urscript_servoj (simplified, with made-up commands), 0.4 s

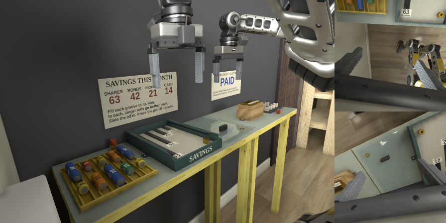R joints 111 0 -89 72 -70 97 -106, 423 68 1053, 0 0 -100, 0 100 0, 110. L joints 33 120 -13 119 124 -96 19, 261 404 1084, 0 0 -100, 0 -100 0, 110. Torso joints 361. Base. Camera -115 646 1125, 85 -46 -25, -49 -87 -5
right: servoj([1.9361, -0.0052, -1.5581, 1.2645, -1.2243, 1.6870, -1.8478])
right: rq_move(0)
left: servoj([0.5700, 2.0999, -0.2228, 2.0788, 2.1562, -1.6822, 0.3304])
left: rq_move(0)
set_torso([0.361])
set_base([0.000, 0.000, 0.0000])

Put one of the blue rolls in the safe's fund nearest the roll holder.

right: servoj([1.9371, -0.0099, -1.5576, 1.2623, -1.2237, 1.6875, -1.8456])
left: servoj([0.5833, 2.1020, -0.2349, 2.0811, 2.1563, -1.6843, 0.3261])
set_base([0.082, 0.008, 0.1896])
